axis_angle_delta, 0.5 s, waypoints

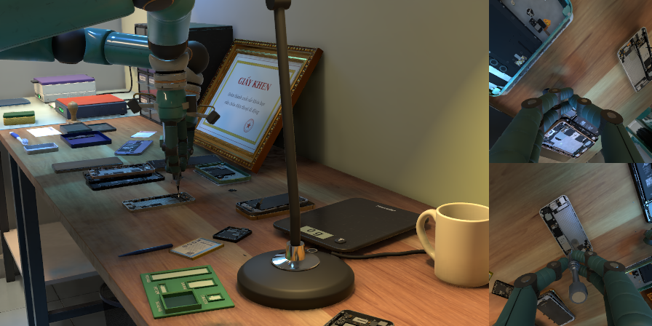R 499 -85 75, 1 0 -100, 46 89 0, 3, tips 0 -10 145, 12 9 146, -12 12 146. L 549 66 34, -28 -12 -95, -70 -65 29, 0, tips 0 6 145, 12 -4 146, -12 -3 146. Base. Camera 71 -1256 391, 43 87 -25, 90 -45 -2

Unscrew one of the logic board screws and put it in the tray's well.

right position: 0.0 0.1 0.0; rotation: 0.01 0.00 -1.00 10.2; gripper: 0.0; thumb: 0.0 1.5 -0.7; index: 0.0 -0.7 -0.3; middle: 0.0 -1.5 -0.7
left position: 0.0 0.0 0.0; thumb: 0.0 -0.2 -0.1; index: 0.0 0.2 -0.1; middle: 0.0 0.2 0.0
base: 0.0 0.0 0.0
